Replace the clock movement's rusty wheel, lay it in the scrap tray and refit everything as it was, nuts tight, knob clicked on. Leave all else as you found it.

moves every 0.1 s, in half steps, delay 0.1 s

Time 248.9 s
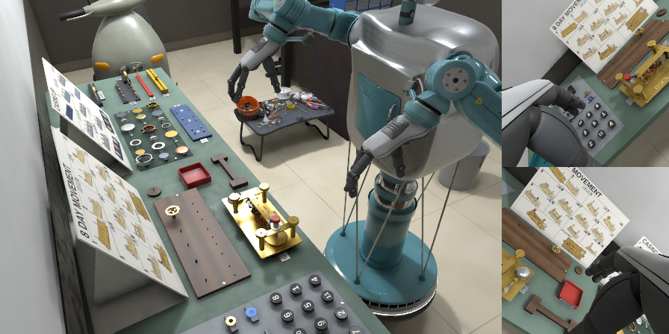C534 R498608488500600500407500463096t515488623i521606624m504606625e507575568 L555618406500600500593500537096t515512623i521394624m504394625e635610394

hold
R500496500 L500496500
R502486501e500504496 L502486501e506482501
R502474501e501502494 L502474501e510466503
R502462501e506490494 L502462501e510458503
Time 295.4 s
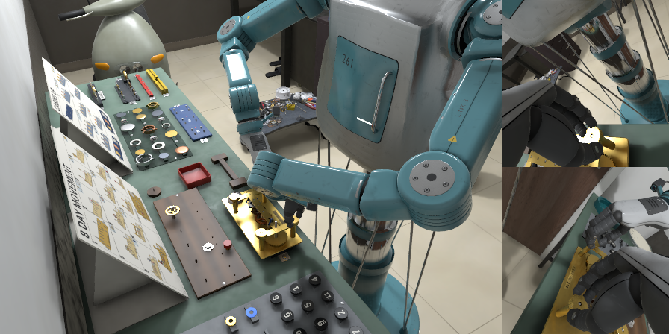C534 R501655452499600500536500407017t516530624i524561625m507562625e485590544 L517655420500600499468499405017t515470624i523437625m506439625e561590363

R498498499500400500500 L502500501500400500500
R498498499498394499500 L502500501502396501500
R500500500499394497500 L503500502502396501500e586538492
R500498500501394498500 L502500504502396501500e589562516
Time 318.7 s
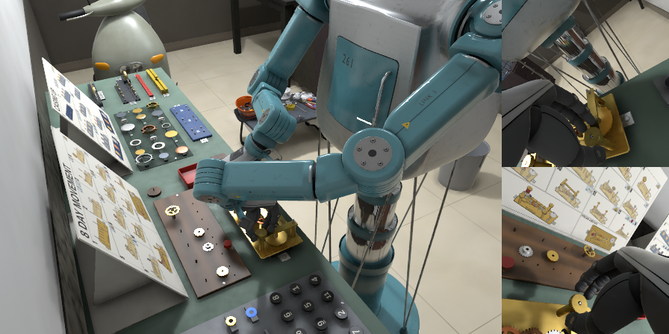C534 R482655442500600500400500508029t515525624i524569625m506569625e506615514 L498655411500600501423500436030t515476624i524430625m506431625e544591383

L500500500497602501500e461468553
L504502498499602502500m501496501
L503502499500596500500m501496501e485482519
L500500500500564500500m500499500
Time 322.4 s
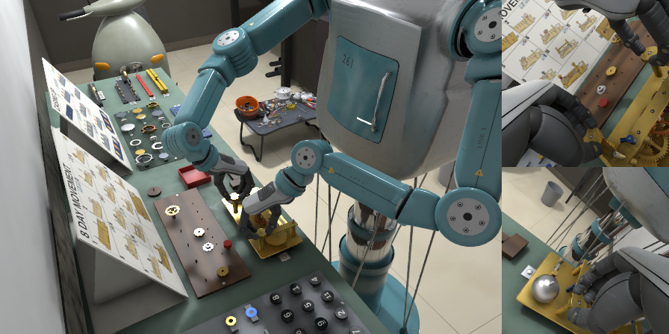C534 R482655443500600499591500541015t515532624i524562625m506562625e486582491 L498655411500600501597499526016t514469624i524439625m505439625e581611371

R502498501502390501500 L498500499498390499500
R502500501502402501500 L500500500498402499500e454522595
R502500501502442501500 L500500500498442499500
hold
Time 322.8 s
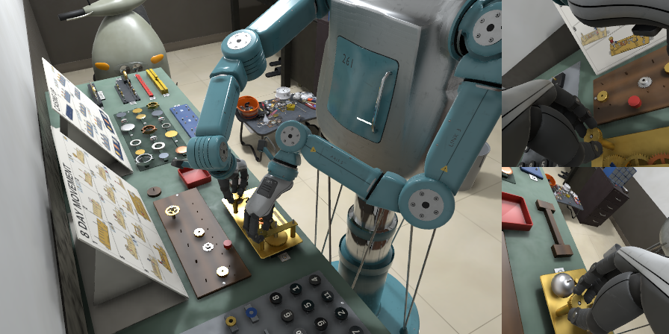C534 R482655443500600499542500591015t515531624i524562625m506562625e492580480 L498655411499600501556500583015t515469624i524439625m505439625e575619392

hold
R502498501t501517494i498492497m500493497 L500498500t503482495i499508498m500507497
R502498501500502500500t500508498i499496499m500497499 L500498500499502497500t501492498i499503499m500503499
R502498501500504500500t500499500i500501500m500501500 L498498499499504497500t500501500i499500500m500499500
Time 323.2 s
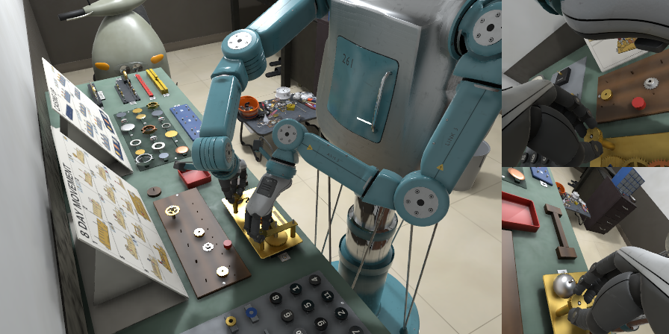C534 R482655443500600500539500592016t515531624i524562625m506562625e492580480 L498655411500600500553500585016t515469624i524438625m505439625e573619394

R502498501500512500500 L500498500500512500500i500499500
R500498500500548500500t500499500i500502500m500502500 L500500500500548500500t500501500i500498500m500498500
R500500500500586500500t500499500i500502500m500502500 L500500500500586500500t500501500i500498500m500498500
R500500500500604500500t500497500i500504500m500504500 L500500500501604498500t500503500i500496500m500497500e538466400
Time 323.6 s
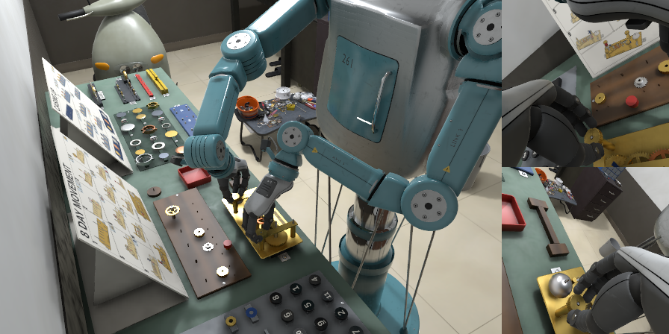C534 R482654443500600500560500580020t514529624i524564625m506564625e492580481 L498655411500600500572500570021t515472624i524437625m505437625e575619390

R499502502500608500500t500497500 L502502501501608498500t499503499i500498500
R499502502500608500500t501497500 L502502501500610500500
R499500502500608500500t501499500m500502500e463518599 L502500501500610500500t500501500i500499500m500497500
R500498500500606500500i500501500 L503500499501608498500i500498500m501497500
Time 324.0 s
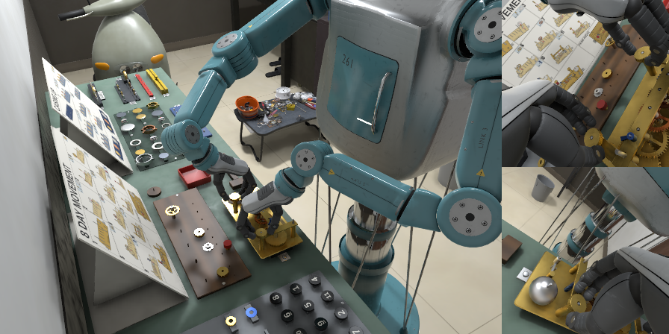C534 R482655443499600500599501514027t515525624i524568625m506567625e486585493 L498655411500600499600500498026t514475623i523434625m505434625e582610370

R500500500498604499500 L501502498502604497500
R500502500498600499500e486514607 L499502497503600499500i500498500
R499500502498596499500 L498500499503596499500e448444481
R502500501500594500500 L499498497503594499500
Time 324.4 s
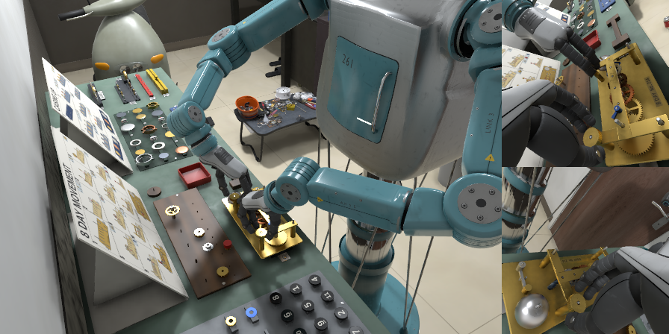C534 R482655443500600501582501443028t515525624i524568625m506569625e481588515 L498655411500600499572499431029t515475624i523432625m506431625e577596359

R502500501499592502500 L498498499503592499500
R502502501499590502500 L499500502503590499500
R502500501498586499500e514516554 L499498502500588500500
R503500499498584499500 L500498500500586500500
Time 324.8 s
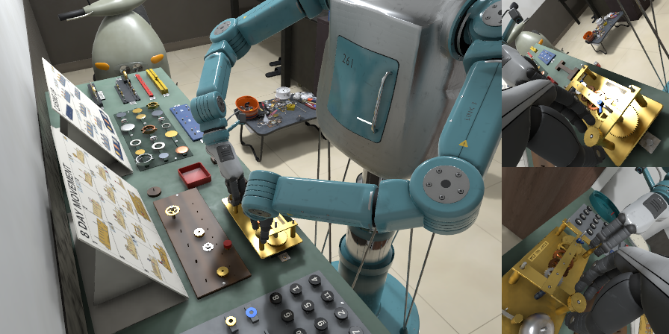C534 R482655443499600501529501404028t515525624i524568625m506569625e481588532 L498655411500600500514500401029t515475624i524431625m506431625e564591362

R503500499500588500500 L500500500500588500500
R501500498500594500500 L500500500500594500500
R498500499499600502500 L500500500499600502500e420472573
R496500499499606502500 L500500500499604502500
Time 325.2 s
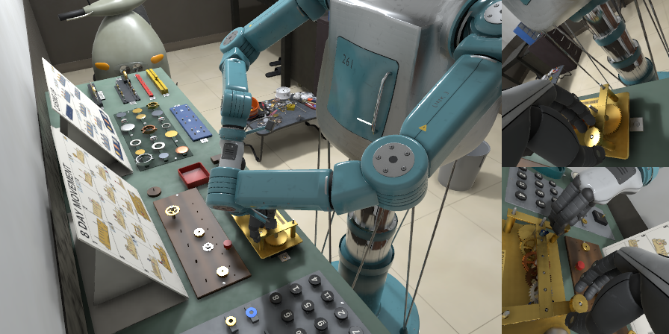C534 R483655443501600501465501406028t515525624i524568625m506569625e487596538 L498655411500600501450501413029t515475624i524431625m506431625e550589373

R498498499499610502500 L498500499497608501500
R500500500501610503500 L500502500497608501500
R500500500502610501500 L500502500497608501500e464480563
R500502500502610501500 L501502498498610499500
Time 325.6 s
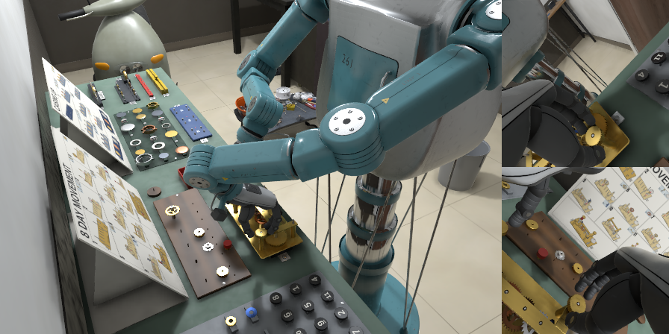C534 R482654443500600499409500458028t515525624i524568625m506569625e499610529 L498654411500600501404500473028t515475624i523431625m506434625e537584390

R503502499502590501500 L501500498500590500500
R503502499503548499500 L500500500500548500500
L500502500
R500500500
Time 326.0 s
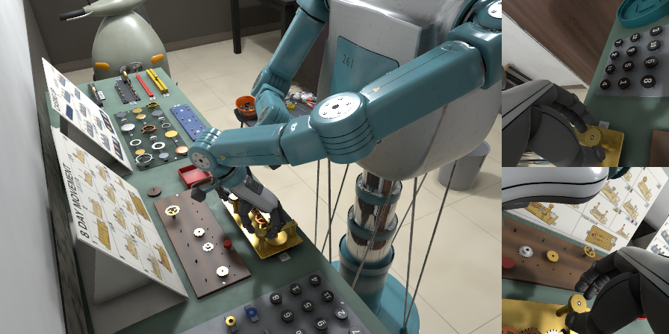C534 R482655443501600499400501508028t515525624i524568625m506569625e508616514 L498654411501600500403501524029t515475624i523431625m506431625e534581395

R500500500502500501500
hold
R500500500t500502500i499498500m500499500 Lt500498500i500501500m500502500
R500500500500498500500t500505500i499495500m500496500 L500500500500498500500t500496500i500504500m500505500
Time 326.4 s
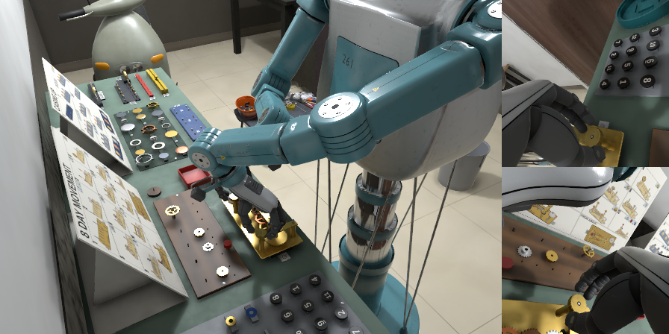C534 R482655443500600500400500509028t515525624i524568625m506569625e508616513 L498655411501600500403500524029t515475624i523431625m506431625e534581396

R500500500500496500500i500495500e492494504 L500500500500496500500
R500500500500496500500t500504500i500495500m500496500 L500500500500496500500t500496500i500504500m500505500
R500500500500496500500t500499500i500496500m500496500 L500502500500496500500t500497500i500504500m500504500
R500500500500496500500t500501500i500499500m500501500 L500502500500496500500t500501500
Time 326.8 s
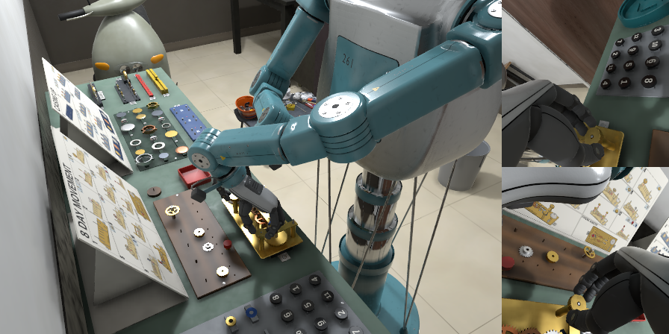C534 R482654443500600500400500507020t515529625i524563626m506564625e507616514 L498655411501600500402500522021t515472624i524436625m506437625e534581396

R500500500500490500500t500505498i500498499m500500499 L500500500500492500500t501499500i500499500m500501500
R500502500500456500500t500509498i499497499m500498499 L500500500500458500500t501494499i500501500m500502499
R499502502500418500500 L500500500500418500500t501489497i499503499m500504498
R499500502500398500500t500508498i499496499m500497499e446460589 L500500500500396500500t502488497i499504499m500505498
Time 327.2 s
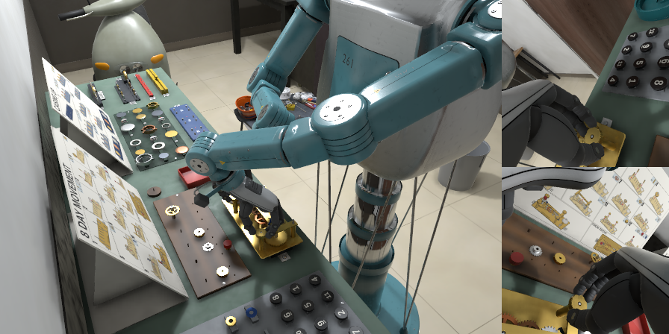C534 R482655442500600500401500484018t516530624i524562625m506564624e506615518 L498655411500600500400500500019t514471624i524437625m506437625e534582395

R497500501501392498500t500509498m500497499 L501502498500392500500t502488497i499505499m500506498
R497500501501390498500t500511497i500495498 L501500498500392500500
R499500502498392499500m500497499 L501500498500392500500
R499500502498396499500 L500500500500396500500e568522416
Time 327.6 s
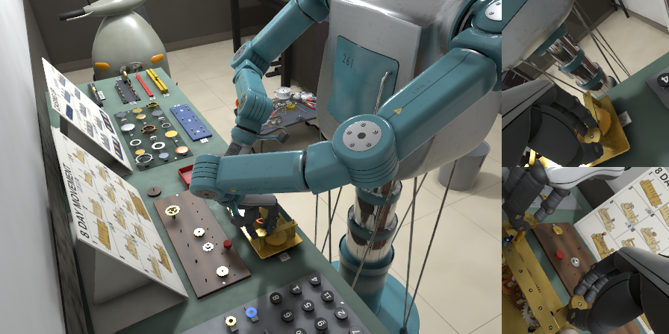C534 R482655443500600501441501419017t516530624i524562625m506563624e494605534 L498655411500600500429500430018t514470624i523438625m507438625e541586384

R499500502499402497500 L500500500500402500500
R497500501499408497500 L501500498502408501500
R497500501499412497500e459440471 L503500499502414501500
R497500501498414499500 L502500501502416501500
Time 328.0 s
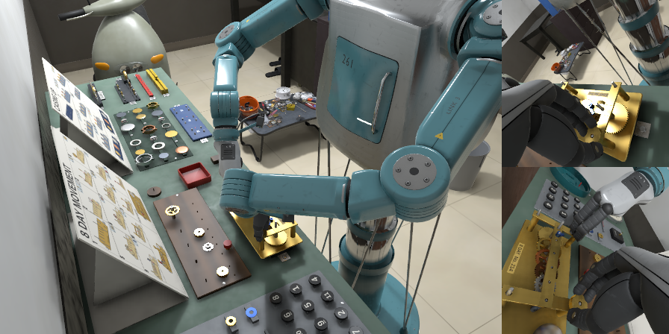C534 R482655443500600501507501400017t516531624i524562625m507563624e484592537 L498655411500600499492499400018t515470624i523437625m507438625e556590368

R497500498500412500500 L500502500500412500500
R498500499498408499500 L502502501500408500500
R499498497499406497500 L502502501500408500500
R499500497499408497500 L502502501502410501500
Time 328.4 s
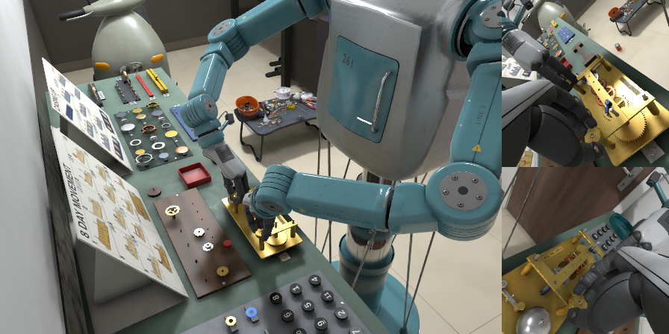C534 R482655443500600500566500425017t516531624i524562625m507563624e480587527 L498655411501600499554499416018t515470624i523437625m507438625e569592359

R499500497500406500500 L502502501502408501500
R501498498500402500500e510482395 L501502503500404500500
R501498498500398500500 L501502503500398500500
R501500498500394500500 L499500502500392500500
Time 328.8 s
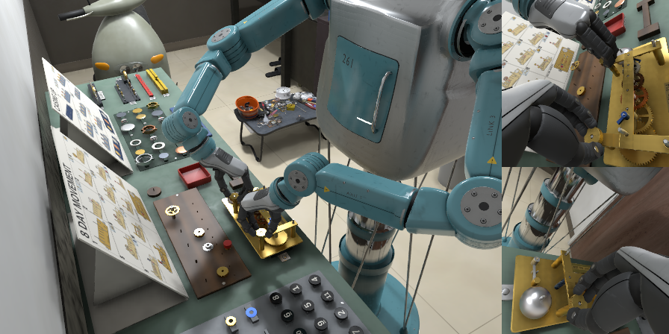C534 R482655443500600499599500484017t516531624i524562625m507563624e481586508 L498655411501600499595499468018t514470624i523438625m507438625e579598360

R502500497502390501500 L499500502500390500500
R502498497502390501500 L499500502500390500500
R503498499502390501500 L500502500500390500500
R503498499502390501500e525482449 L500502500498390499500
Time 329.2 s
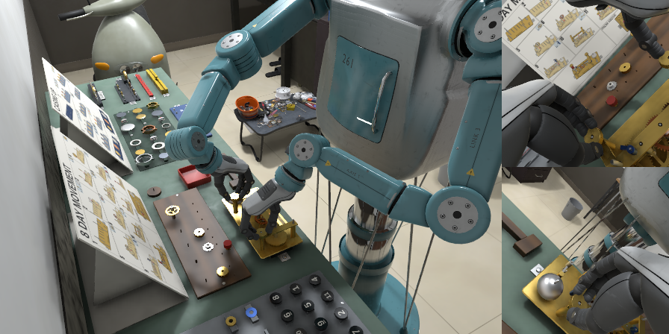C534 R482655443500600499581500558017t516531624i524562625m507563624e488582487 L498655411500600501590499545018t514471624i523438625m507438625e579612375

R503498499502404501500t498510498m500496499 L499500502497402498500
R503500499503442499500 L499500502497442498500
L500500500498480499500
hold
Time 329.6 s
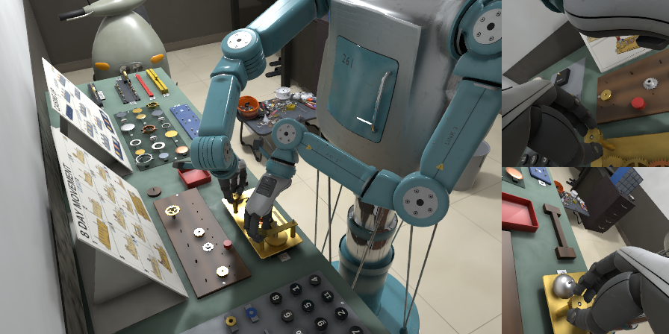C534 R482655443500600500539500592017t515530624i524562625m507563625e492580480 L498654411500600500553500585018t514471624i523438625m507438626e573618392

hold
R503500499500502500500t500507498i499497500m500497499 Lt502492498i500502499m499504498
Rt500502500i500499500m500499500 L500500500498504499500t500498500i500501500m500501500
R503500499500504500500t500499500i500501500m500501500 Lt500501500i500499500m500499500
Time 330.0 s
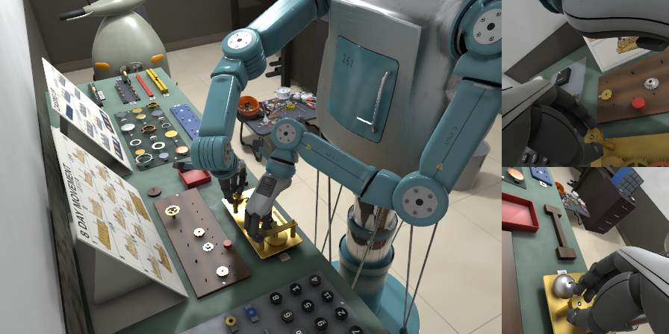C534 R482655443500600500539500592017t515530624i524562625m507563625e492580480 L498655411500600500553500585018t514471624i523438625m506438625e572618393

R503500499500512500500t500498500i500502500m500502500 L500500500500512500500t500501500i500498500m500498500
R502500501500546500500t500498500i500502500m500502500 L500502500501548498500t500502500i500498500m500498500
R500500500502584501500t500498500i500503500m500503500 L500502500501586498500t500502500i500497500m500497500e535478417
R498500499502604501500t500497500i500503500m500503500 L500500500500604500500t500504500i500496500m500496500
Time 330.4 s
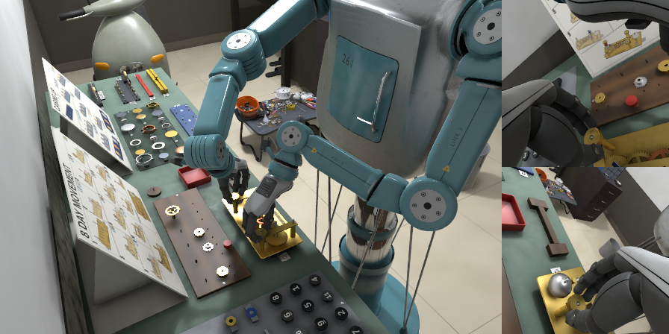C534 R482654443500600500560500580022t516527625i524564625m507565625e492580481 L498655411500600500572500570023t514473625i523436625m506436626e574618389

R500500500500608500500i500503500 L502500501500608500500t500502500i500496500m500495500
R499500502500608500500i500502500 L502500501503610499500t501501500m500497500e522440406
R499500502500608500500i500502500m500501500 L502500501503610499500
R499500502500604500500e469518608 L501500498503606499500
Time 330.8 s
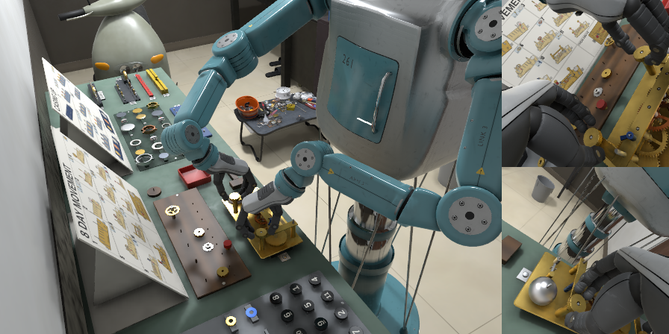C534 R482655443500600501599500514027t515525625i524567625m507568625e486584493 L498655411501600499600499498029t514476624i523432625m506431626e581609369

R499500502498600499500 L501500498503600499500
R500500500498596499500 L500498500503596499500
R502500501500594500500 L498500499500592500500
R502500501500592500500e496502590 L497500498500590500500
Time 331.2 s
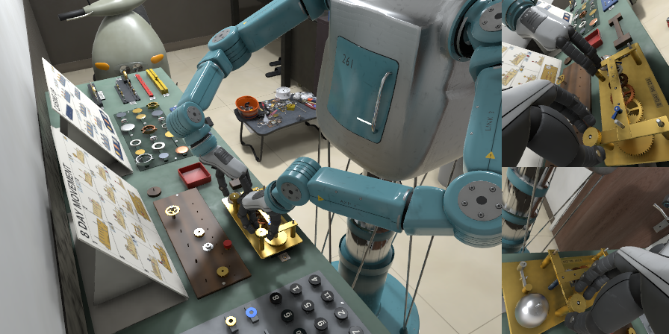C534 R482654443500600501583500445028t515525625i524568625m507568625e481588515 L498655411501600499574499433029t515476624i523432625m506431626e576595358

R500502500499590502500 L498498499503590499500
R499502502499588502500 L500498500503592499500
R502500501498586499500e513510555 L499498502502590501500
R504500501498586499500 L499498502500586500500
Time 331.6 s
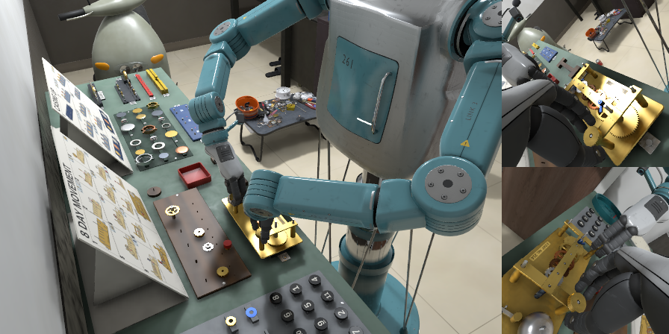C534 R482655443499600501532501405028t515525625i524568625m507568625e481588531 L498655411500600500517500401029t515476624i523432625m506431626e565590361

R503500499500588500500 L500500500500586500500
R500500500500592500500 L500500500500592500500
R497500498499598502500 L500500500500598500500e423474573
R497498498499606502500 L500500500497604501500
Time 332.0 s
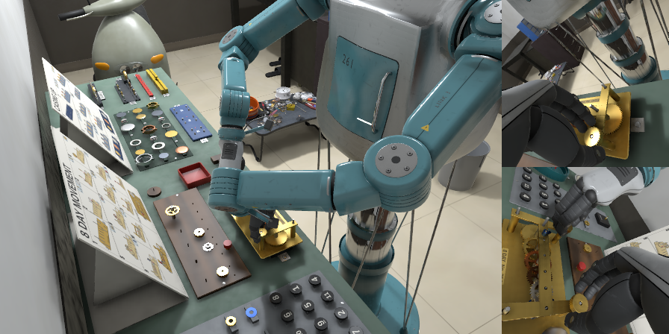C534 R483655443501600501469501405028t515525625i524568625m507568625e487595538 L498655411500600501453501412029t515476624i523432625m506431626e550588372

R498500499499610502500 L500500500497608501500e435470584
R498500499501610503500 L500502500499608502500
R497500501502610501500 L499500497500608500500
R500500500502610501500 L502502497498610499500
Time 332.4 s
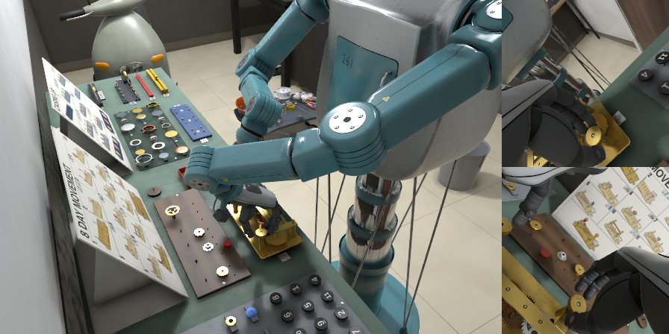C534 R482654443500600499411500455028t515525625i524568625m507568625e498609530 L498654411500600501405500469028t515476624i523432625m506433625e537583389

R504502501502596501500 L500502500497598501500
R504502501502556501500 L499502502499556502500
R502502501503520499500 L500502500499518502500
hold
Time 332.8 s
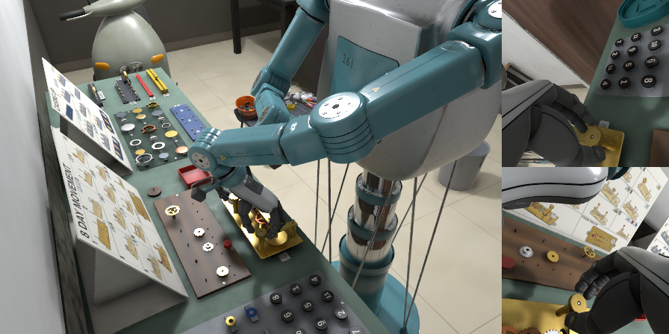C534 R482654443500600499400500508028t515525625i524568625m507568625e508616514 L498654411500600500403500524029t515476624i523432625m506431626e534581396

L500500500500500500500
hold
Rt500503499i499499500m499499500 Lt500498500i500501500m500502500
Rt500507499i499495500m499496500 L500502500500498500500t500494500i500505500m500506500
R498500499500496500500t500506500
Ri500495500m500496500 L499500502500496500500t500494500i500505500m500506500
